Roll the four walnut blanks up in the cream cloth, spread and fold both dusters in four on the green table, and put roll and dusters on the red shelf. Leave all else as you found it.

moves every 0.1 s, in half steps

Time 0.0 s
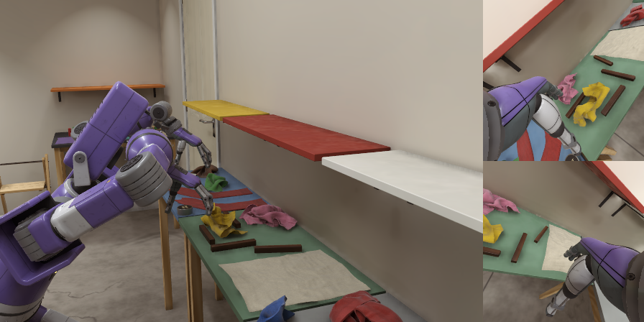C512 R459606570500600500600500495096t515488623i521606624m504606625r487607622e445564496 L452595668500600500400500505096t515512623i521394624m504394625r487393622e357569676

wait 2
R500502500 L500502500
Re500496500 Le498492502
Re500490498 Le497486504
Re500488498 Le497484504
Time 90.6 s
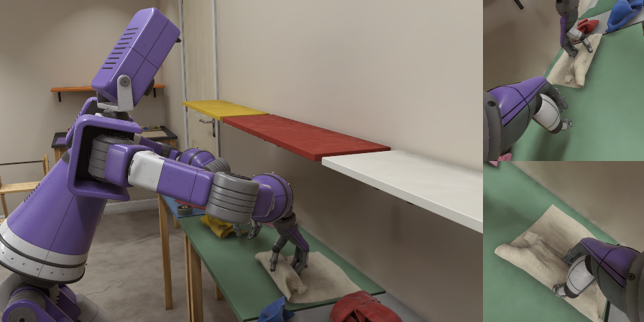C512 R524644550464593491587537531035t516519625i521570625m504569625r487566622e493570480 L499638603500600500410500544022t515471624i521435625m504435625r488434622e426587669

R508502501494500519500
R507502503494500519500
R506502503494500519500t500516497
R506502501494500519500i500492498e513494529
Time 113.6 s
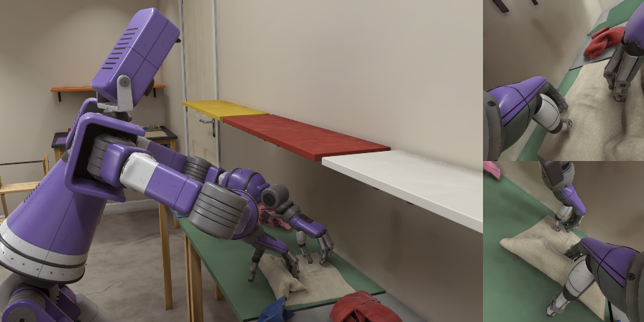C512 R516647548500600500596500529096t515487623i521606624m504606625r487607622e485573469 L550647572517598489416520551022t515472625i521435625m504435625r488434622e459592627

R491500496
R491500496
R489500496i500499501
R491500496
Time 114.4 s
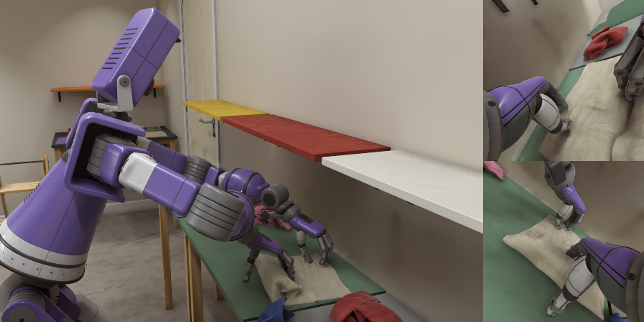C512 R513646547500600500596500529096t515487623i521606624m504606625r487607622e484574468 L550647572517598489416520551022t515472625i521435625m504435625r488434622e459592627

Ri501498501
hold
hold
Ri500497501
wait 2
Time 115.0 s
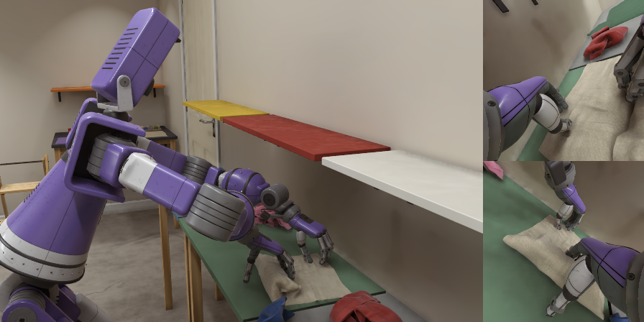C512 R513646547500600500596500529096t515487623i522605624m504606625r487607622e484574468 L550647572517598489416520551022t515472625i521435625m504435625r488434622e459592627

Lt501501499
Ri499498500
Ri499497500
hold
Ri500497501 Lt500501501
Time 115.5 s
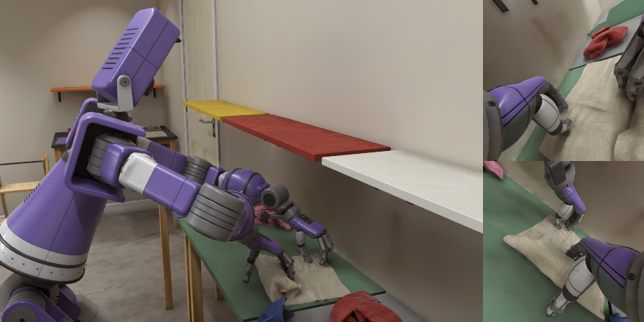C512 R513647547500600500596500529096t515488623i521603624m504606625r487607622e484574468 L550647572517598489416520551022t515472623i521435625m504435625r488434622e459593627

Ri500496502
Ri500494502
hold
Ri500495501
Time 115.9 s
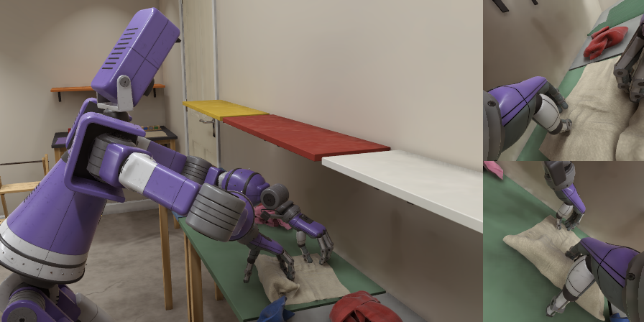C512 R513646547500600500596500529096t515488623i521600626m504606625r487607622e484574468 L550647572517598489416520551022t515472624i521435625m504435625r488434622e459592627

Lt500501501
hold
hold
hold
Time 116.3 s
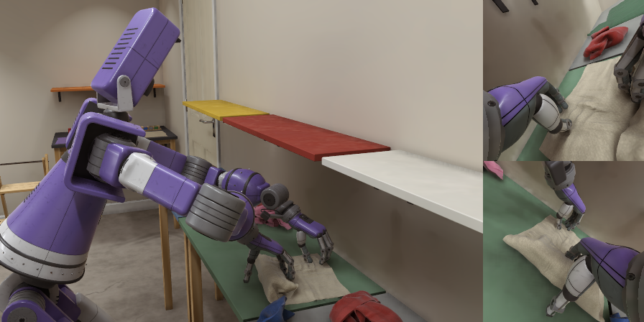C512 R513647547500600500596500529096t515488623i521598626m504606625r487607622e484574468 L550647571517598489416520551022t515472624i521435625m504435625r488434622e459592627

hold
Ri500497501
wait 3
Ri500498500
Ri501499500 Lt501501500
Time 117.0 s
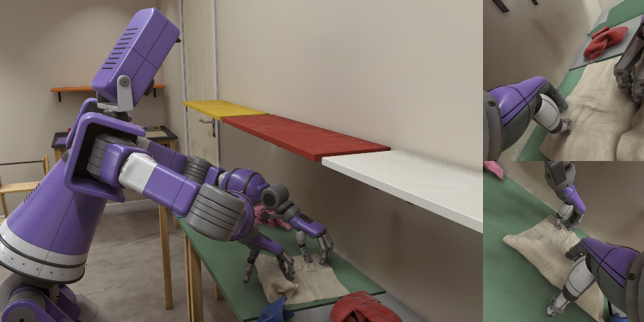C512 R513646547500600500596500529096t515488623i521598626m504606625r487607622e484574468 L550647571517598489416520551022t515472625i521435625m504435625r488434622e459592627

hold
hold
hold
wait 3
Ri499500500
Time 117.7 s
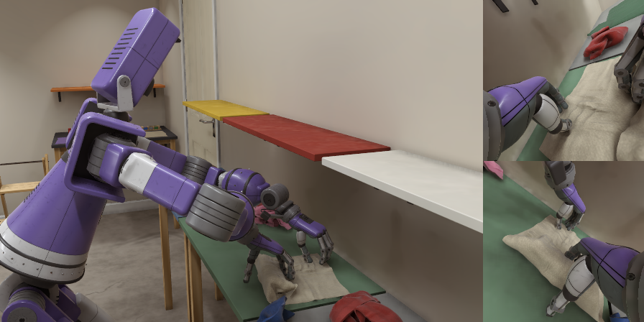C512 R513647547500600500596500529096t515488623i521598626m504606625r487607622e484574468 L550647572517598489416520551022t515472624i521435625m504435625r488434622e459592627

hold
hold
Ri500499500
hold
Lt500500501
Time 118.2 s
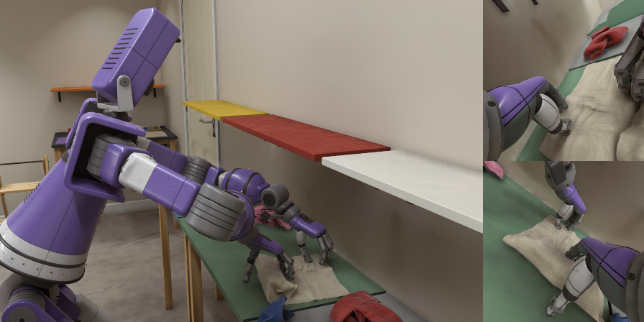C512 R513647547500600500596500529096t515488623i520598626m504606625r487607622e484574468 L550647572517598489416520551022t515472625i521435625m504435625r488434622e459592627

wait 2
Ri500499501
Ri500498501 Lt501501500
hold
Ri500498500
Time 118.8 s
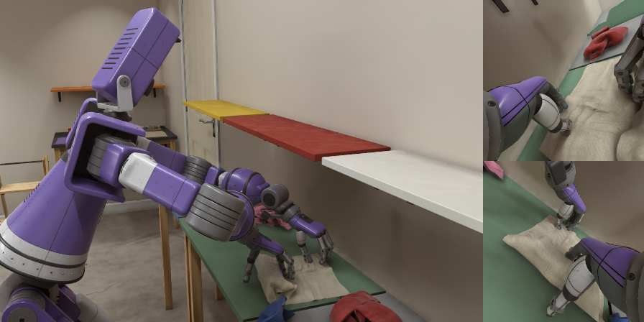C512 R513647547500600500596500529096t515488623i520597627m504606625r487607622e484574468 L550647572517598489416520551022t515472625i521435625m504435625r488434622e459592627

Ri501500500
Ri501501499
hold
Ri500501500
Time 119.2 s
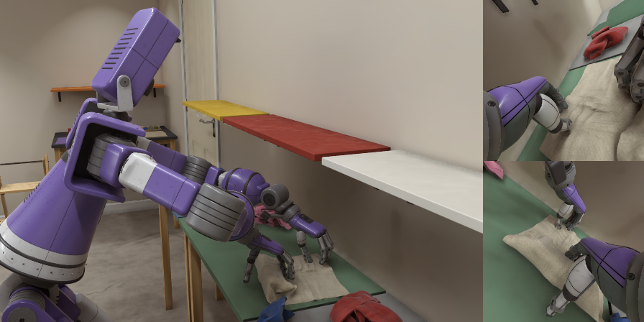C512 R513647547500600500596500529096t515488623i521598626m504606625r487607622e484574468 L550647572517598489416520551022t515472625i521435625m504435625r488434622e459592627

Ri500503500
Ri500506499
Ri500505499
Ri500504499
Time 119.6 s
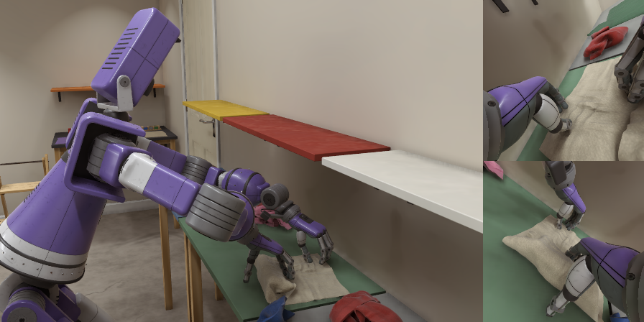C512 R513647547500600500596500529096t515488623i521604625m504606625r487607622e484574468 L550647572517598489416520551022t515472625i521435625m504435625r488434622e459592627

hold
Lt500501499
hold
hold
hold
hold
Lt500501501
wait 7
Lt501501501
hold
hold
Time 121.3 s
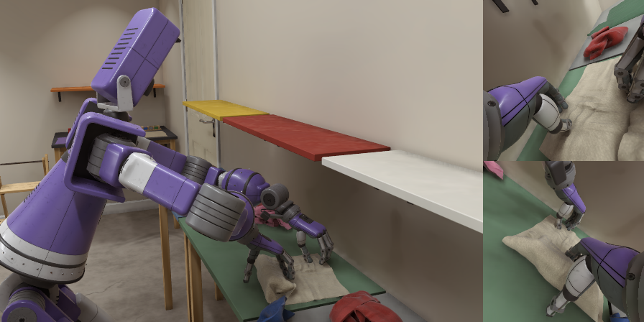C512 R513647547500600500596500529096t515488623i521604625m504606625r487607622e484574468 L550647572517598489416520551022t515472624i521435625m504435625r488434622e459592627

hold
hold
hold
hold
hold
hold
Lt500501500
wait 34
Lt501501500
hold
hold
hold
hold
hold
hold
hold
hold
hold
hold
Lt500501501
hold
hold
hold
hold
hold
hold
hold
hold
hold
hold
hold
Lt500502499
hold
hold
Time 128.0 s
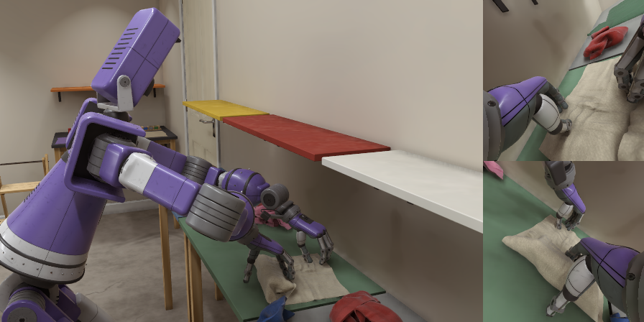C512 R513647547500600500596500529096t515488623i521604625m504606625r487607622e484574468 L550647572517598489416520551023t515472623i521435625m504435625r488434622e459592627

hold
Lt500501501
hold
hold
Lt501501501
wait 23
Lt500502500
hold
hold
hold
hold
Lt500501501
hold
hold
hold
hold
hold
hold
hold
hold
hold
hold
hold
hold
hold
hold
Lt501502499
hold
hold
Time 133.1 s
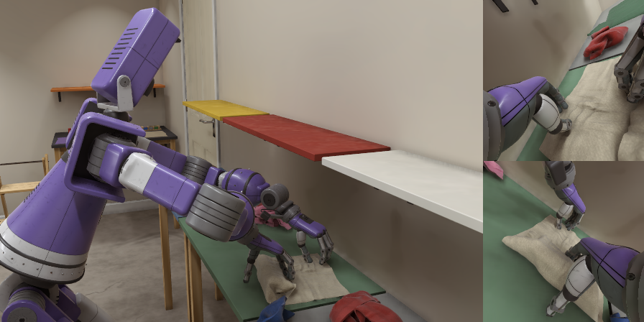C512 R513647547500600500596500529096t515488623i521604625m504606625r487607622e484574468 L550647572517598489416520551022t515472624i521435625m504435625r488434622e459592627

hold
Lt500501501
hold
hold
Lt500501501
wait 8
Lt501501501
hold
hold
hold
hold
hold
hold
Lt500502500
hold
hold
hold
hold
hold
hold
hold
Lt500502499
hold
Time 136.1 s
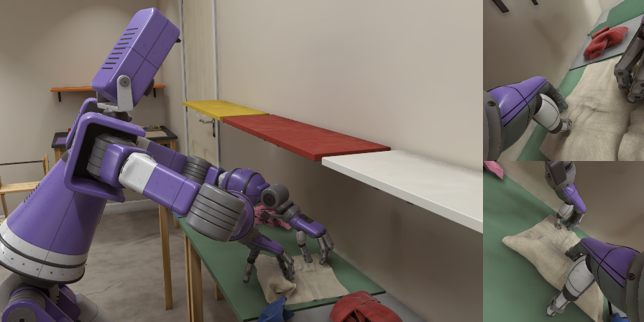C512 R513647547500600500596500529096t515488623i521604625m504606625r487607622e484574468 L550647571517598489416520551022t515472625i521435625m504435625r488434622e459592627

hold
hold
Lt500501501
hold
hold
Lt501501501
hold
hold
hold
hold
Lt500501501
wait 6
